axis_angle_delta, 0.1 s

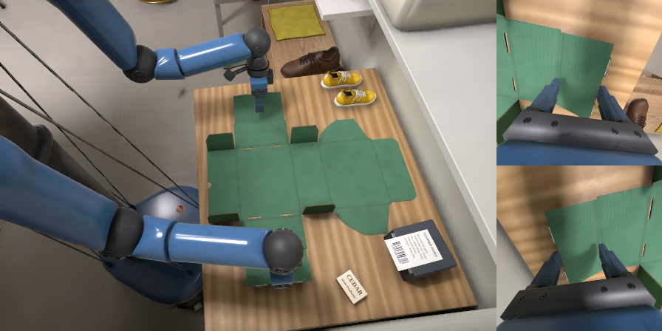R 505 -275 54, 0 4 -100, -3 100 4, 71. L 487 265 54, 0 -4 -100, -4 100 -4, 71. Base. Camera 460 -423 868, -2 48 -88, 100 -4 -4

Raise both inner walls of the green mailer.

right position: -0.1 1.5 1.6; rotation: 0.98 0.12 0.14 1.0; gripper: 7.0
left position: 0.0 -1.5 1.6; rotation: -0.97 0.01 -0.23 1.1; gripper: 7.0
base: 0.0 0.0 0.0
